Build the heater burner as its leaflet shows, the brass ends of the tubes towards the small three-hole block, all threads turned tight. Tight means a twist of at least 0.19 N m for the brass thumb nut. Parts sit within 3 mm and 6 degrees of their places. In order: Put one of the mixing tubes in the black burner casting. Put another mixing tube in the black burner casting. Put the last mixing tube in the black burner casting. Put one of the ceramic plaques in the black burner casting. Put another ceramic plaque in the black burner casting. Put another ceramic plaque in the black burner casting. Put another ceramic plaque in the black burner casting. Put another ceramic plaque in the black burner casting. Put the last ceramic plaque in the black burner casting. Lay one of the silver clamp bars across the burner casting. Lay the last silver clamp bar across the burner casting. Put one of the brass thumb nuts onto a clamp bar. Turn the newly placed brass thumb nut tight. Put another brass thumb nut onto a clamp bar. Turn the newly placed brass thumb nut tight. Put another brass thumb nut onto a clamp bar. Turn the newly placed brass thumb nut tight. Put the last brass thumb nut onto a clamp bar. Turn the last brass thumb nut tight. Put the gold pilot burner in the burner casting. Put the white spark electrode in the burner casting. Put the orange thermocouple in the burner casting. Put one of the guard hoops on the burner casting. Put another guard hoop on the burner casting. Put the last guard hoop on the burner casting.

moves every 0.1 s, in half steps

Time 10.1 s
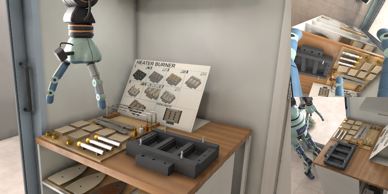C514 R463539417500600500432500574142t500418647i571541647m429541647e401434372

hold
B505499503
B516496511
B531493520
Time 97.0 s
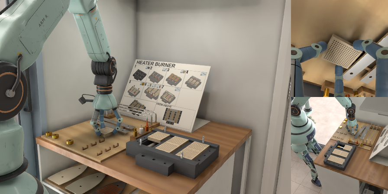C514 R464590499500600500562500579057t500465646i533518646m467518646e446461445

R518444484499538502500
R529452477499558502500m513497497
R535468475500570500500i487497497
R535484475498574499500
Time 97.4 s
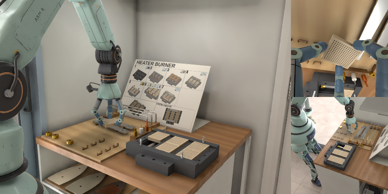C514 R469580495500600501587500549057t500465646i533518646m467518646e446455438

R534492473497574500500m513497497
R535492472500572500500i487498497m513498497
R535492472500572500500
R535492472500574500500t500503499
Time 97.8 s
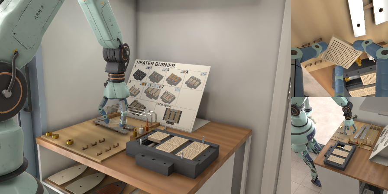C514 R477578489500600500600500495057t500466646i533518646m467518646e449453434

R534492473498574499500i488498497
R535492472498574499500
R535492472500572500500
R534492473500572500500i487497498
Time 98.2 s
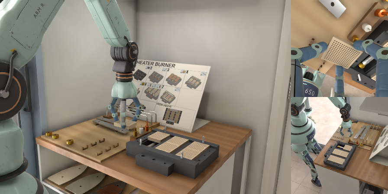C514 R485576482500600500582500443057t500466646i533519646m467519646e452452431

R534492473498574499500t500502500i486498497
R537494473498574499500
R537494473500572500500
R535492472500572500500i487498497m513498497
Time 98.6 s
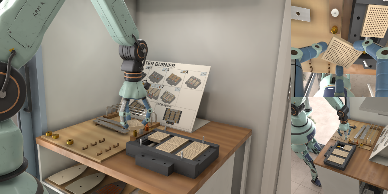C514 R492575477500600500539500408057t500466646i533519646m467519646e454451428

R535490472498572499500
R534492473498574499500
R534494473500572500500t500501500
R535496472500572500500
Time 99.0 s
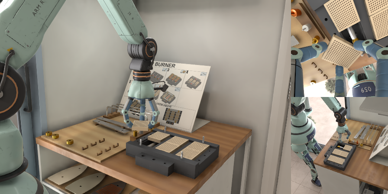C514 R500573470500600500485500401058t500466646i533519646m467519646e457450424

R533508475500568500500
R529524477500562500500
R520538485498542499500
R509544492498522499500
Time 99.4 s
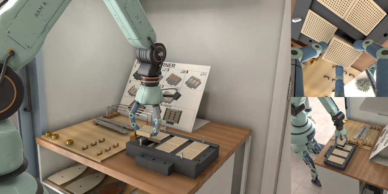C514 R506578465500600500444500417058t500466646i533519646m467519646e461453424

R504528498
R501510498500502500500
hold
hold
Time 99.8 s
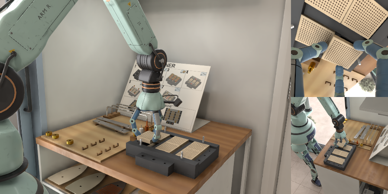C514 R506582465500600500441500420058t500466646i533519646m467519646e463455426

R500502500501500498500
R498504499505500497500
R498506499507500495500
R498506499507500495500
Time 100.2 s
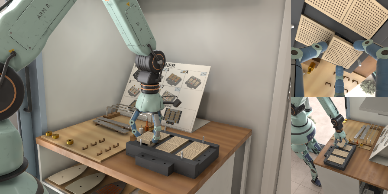C514 R506583465502600503440503420058t500466646i533519646m467519646e463454425

R498506499505500497500
R500506500504500495500
R498506499505500494500
R498506499507500495500
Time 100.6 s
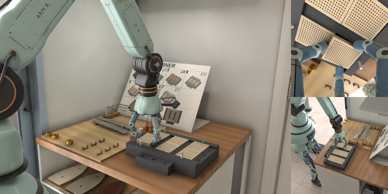C514 R506584465506600506441509420058t500466646i533519646m467519646e462453425

R497506498
R497506495
R498506496
R500508500499500502500i490498498m510498498
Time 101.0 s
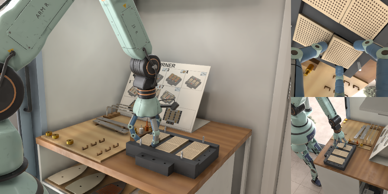C514 R506585464507599508441511420058t500466646i533519646m467519646e462453424

Rt500501500i497500500m503499500
Rt500498500i501501500m499501500
Rt500496500i503502500m497502500
Rt500495501i503502500m497502500
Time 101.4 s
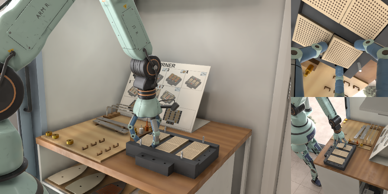C514 R506585464506599508441510420060t500465646i535520647m466520647e463454425

Rt500495501
Ri502501500m498501500
Rt500495501i499500500
hold
Rt500495501i499499500
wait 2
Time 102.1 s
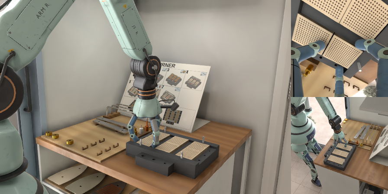C514 R506586464506599508441510420066t500461646i536521647m463521647e463454425

R496476505497494500500
R490450510497482500500t500503501i495497500m505497500
R479448524497458498500t500507500i490495500m510494500
R471464536495438496500t500503499i497498499m503498499
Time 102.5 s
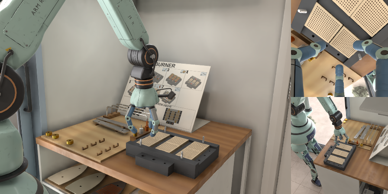C514 R502577468506600507460509409056t500464647i531518647m469518647e458450422

R468482546492428497500t500507498i492496498m508496498
R468498546494426498500t500501500i499500500m501500500
R467504548494424498500t500505499i495497499m505497499
R467506548494424498500t500502501i499499501m502499501
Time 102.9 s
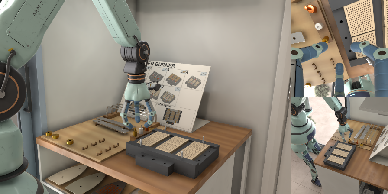C514 R495576478505600505516504401048t500467646i527516646m472516646e455451427

R467504548496424499500t500502500i498499500m502499500
R467504548496424499500t500504499i494497499m506497499
R467504548497424498500t500501500i499499500m501499500
R467504548498424499500t500504499i495497499m505497499
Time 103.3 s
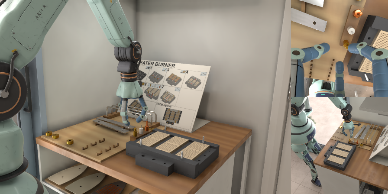C514 R488577489504600504567500426041t500470646i524514645m476514645e453453432

R467506548497424500500t500499501i503502501m497501501
R467506548496424499500i503502501
R467504548496424499500
R468504546497426500500
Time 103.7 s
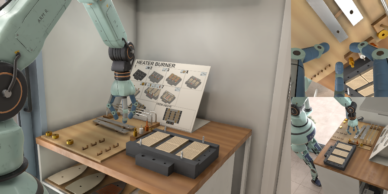C514 R481578499503600502597498475044t500470646i526515646m474515646e451457439

R468504546499424502500
R467504548497424500500
R467506548497424500500
R468506546499426502500
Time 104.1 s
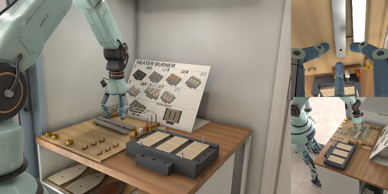C514 R474579509501600500595499532045t500470646i526515646m473515646e449462445

R468508546499428502500
R469514542499432502500
R477526533499446502500
R485530522500464500500
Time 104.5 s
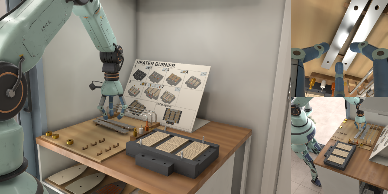C514 R468583518500600499571500570045t500470646i526515646m473515646e447467451

R494520511500484500500
R498506503502496501500
hold
hold
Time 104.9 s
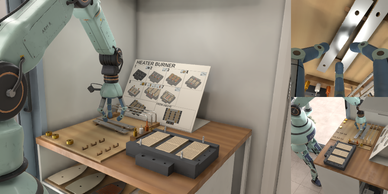C514 R468585519500600500568500573045t500470646i526515646m473515646e447469453

R502506501500498503500
R502512501501496508500
R502516501501496511500
R502516501501496508500
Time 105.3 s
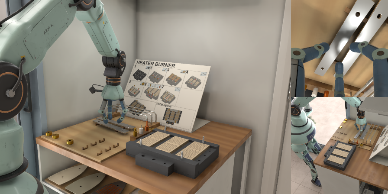C514 R468587519494600500566504575045t500470646i526515646m473515646e448471453

R500514500501494508500
R500514500503496510500
R502518501502498507500
R502520501499498504500
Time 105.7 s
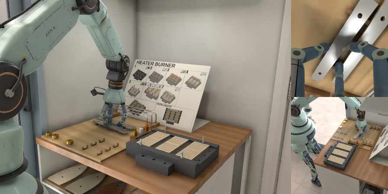C514 R468591519489599501564506577045t500470646i526515646m473515646e451473455

R500512500
Rm500501500
hold
hold
R497502498
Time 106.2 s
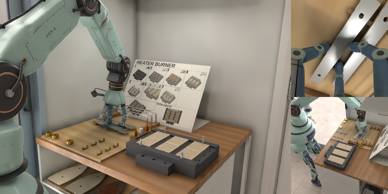C514 R468592519488599501563507577045t500470646i527515646m474515646e451475455

R497502495m500502501
R495500493
R493500492m499500500
R493500492i500499500m500499500
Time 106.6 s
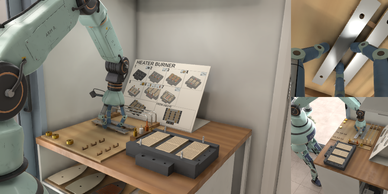C514 R466592517488599501563507577046t500470646i527516646m473516647e451474455

R495500493
R498490496
R500478500
R503472502
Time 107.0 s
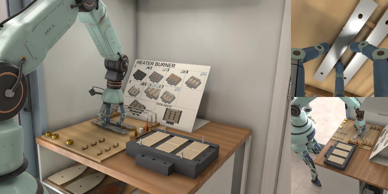C514 R466589517488599501563507577046t500470646i527516646m473516647e450472454

R502474504
R502484504
hold
hold
hold
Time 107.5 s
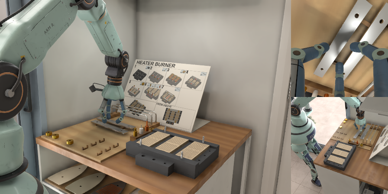C514 R466586517488599501563507577046t500470646i527515646m473515647e450470453

R498502499501502496500
R498502499500502490500
R498502499499502489500
R498504499499502489500
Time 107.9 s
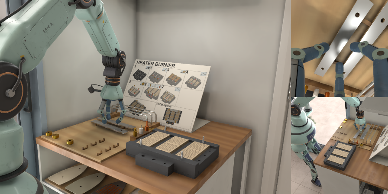C514 R466587517494600501565504576046t500470646i527515646m473515647e448470453

R498510499500504490500
R498516499499502492500
R498526499499502494500
R500532500
